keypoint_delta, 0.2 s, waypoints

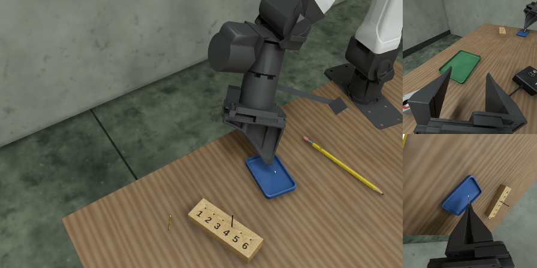R 103 556 434, -19 85 -49, 0 -50 -87, 1. L 333 496 -81, -87 30 38, 46 23 86, 75. Camera 600, -2 75 66, 100 3 0

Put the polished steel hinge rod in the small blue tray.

R505510502505495490503499498
